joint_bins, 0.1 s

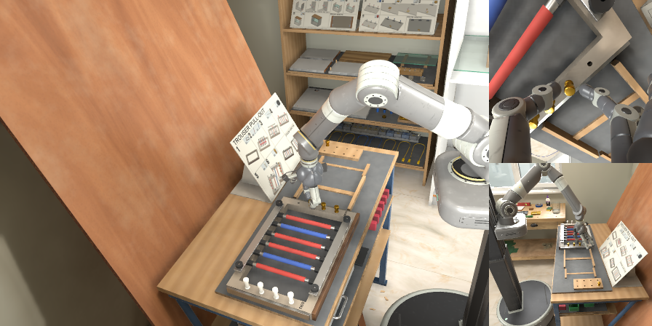R joints -23 48 -39 109 34 42 9, 574 -82 934, 2 -5 -100, 45 -89 5, 27, tips 0 -27 175, 30 116 164, 0 24 178, -30 113 166. Torso joints 878. Base. Camera 372 1226 2060, 26 -78 -58, -97 -23 -12

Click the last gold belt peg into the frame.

127 124 124 128 121 134 129 47 128 128 128 128 129 127 128 128 128 128 129 127 128 128 128 128
